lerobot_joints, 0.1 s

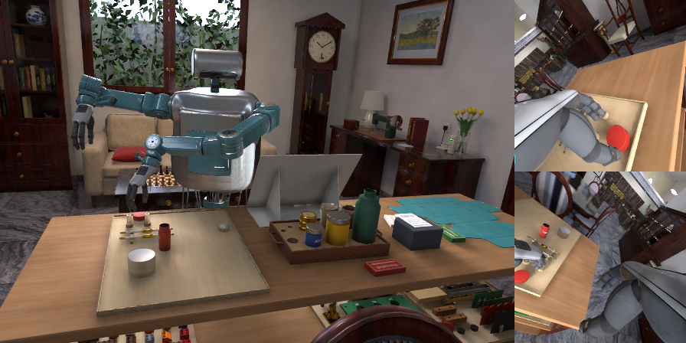R joints 131 81 -107 118 85 -69 28, 468 -360 1093, 0 0 -100, 98 18 0, 67, tips 16 6 124, 24 87 125, 7 88 126. L joints 82 -13 -94 75 38 -84 88, 477 -158 891, 0 0 -100, -100 8 0, 63, tips 15 -8 125, 24 -86 125, 7 -86 125. Torso joints 295. Base. Camera 1617 450 1391, -95 -15 -28, -17 98 6
{"right_j1.pos": 130.8, "right_j2.pos": 81.1, "right_j3.pos": -106.9, "right_j4.pos": 117.6, "right_j5.pos": 85.0, "right_j6.pos": -68.7, "right_j7.pos": 28.4, "right_grip.pos": 69, "right_thumb_x.pos": 15.5, "right_thumb_y.pos": 5.9, "right_thumb_z.pos": 124.4, "right_index_x.pos": 23.9, "right_index_y.pos": 87.3, "right_index_z.pos": 125.3, "right_middle_x.pos": 6.6, "right_middle_y.pos": 87.8, "right_middle_z.pos": 125.8, "left_j1.pos": 81.8, "left_j2.pos": -13.4, "left_j3.pos": -93.8, "left_j4.pos": 75.1, "left_j5.pos": 37.9, "left_j6.pos": -83.8, "left_j7.pos": 88.5, "left_grip.pos": 65, "left_thumb_x.pos": 15.1, "left_thumb_y.pos": -8.2, "left_thumb_z.pos": 124.6, "left_index_x.pos": 24.2, "left_index_y.pos": -85.9, "left_index_z.pos": 125.4, "left_middle_x.pos": 6.6, "left_middle_y.pos": -85.8, "left_middle_z.pos": 125.0, "t1.pos": 294.9, "forward.pos": 0.0, "left.pos": 0.0, "turn_left.pos": 0.0}

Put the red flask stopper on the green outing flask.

{"right_j1.pos": 130.8, "right_j2.pos": 81.1, "right_j3.pos": -106.9, "right_j4.pos": 117.6, "right_j5.pos": 85.0, "right_j6.pos": -68.7, "right_j7.pos": 28.4, "right_grip.pos": 70, "right_thumb_x.pos": 15.6, "right_thumb_y.pos": 5.0, "right_thumb_z.pos": 124.4, "right_index_x.pos": 23.8, "right_index_y.pos": 86.8, "right_index_z.pos": 125.3, "right_middle_x.pos": 6.6, "right_middle_y.pos": 88.0, "right_middle_z.pos": 125.8, "left_j1.pos": 78.2, "left_j2.pos": -13.3, "left_j3.pos": -92.7, "left_j4.pos": 74.0, "left_j5.pos": 34.1, "left_j6.pos": -83.6, "left_j7.pos": 87.2, "left_grip.pos": 62, "left_thumb_x.pos": 15.1, "left_thumb_y.pos": -10.2, "left_thumb_z.pos": 124.6, "left_index_x.pos": 24.2, "left_index_y.pos": -82.9, "left_index_z.pos": 125.4, "left_middle_x.pos": 6.6, "left_middle_y.pos": -82.8, "left_middle_z.pos": 125.0, "t1.pos": 294.8, "forward.pos": 0.0, "left.pos": -0.1, "turn_left.pos": 0.0}
